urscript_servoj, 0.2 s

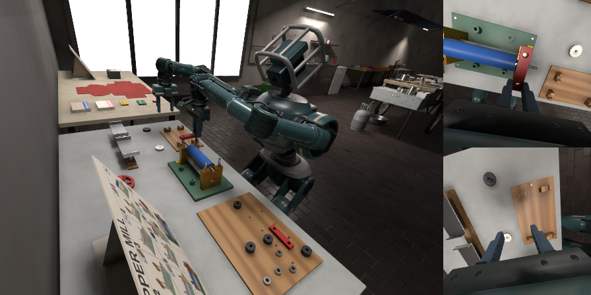R joints 132 66 -115 97 -73 102 -60, 427 -380 160, 0 -1 -100, -100 1 0, 55. L joints 106 -5 -83 77 105 -99 84, 394 -107 144, -1 0 -100, 0 -100 0, 19. Torso joints 266. Base. Camera 790 593 522, -53 -70 -48, -82 56 11
servoj([2.3028, 1.1512, -2.0119, 1.6927, -1.2661, 1.7771, -1.0533]) # right
rq_move(127) # right
servoj([1.8546, -0.0790, -1.4488, 1.3472, 1.8342, -1.7276, 1.4652]) # left
rq_move(211) # left
set_torso([0.266])
set_base([0.000, 0.000, 0.0000])

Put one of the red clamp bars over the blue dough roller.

servoj([1.8530, -0.0746, -1.4541, 1.3666, 1.8238, -1.7189, 1.4769]) # left
rq_move(255) # left
